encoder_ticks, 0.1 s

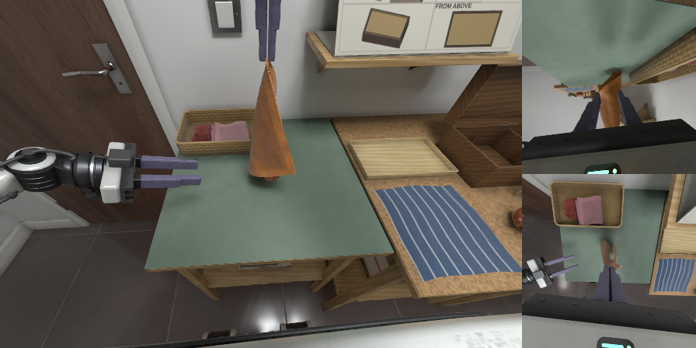R joints 123 4 -95 49 -62 110 -124, 509 -49 1155, 0 0 -100, -14 -99 0, 2. L joints 82 70 -102 109 -25 33 -86, 463 126 918, 23 -89 -39, 97 26 -1, 40. Torso joints 310. Base. Head -5 50. Camera 147 -7 1275, 64 -6 -77, -9 -100 0
3453,2098,967,2607,1339,3298,639,2,2985,2843,885,3285,1764,2423,1068,40,310,0,0,2048,1990,2617

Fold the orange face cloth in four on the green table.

3453,2098,967,2607,1339,3299,640,0,2985,2843,885,3285,1764,2423,1068,40,310,0,0,2048,1991,2617
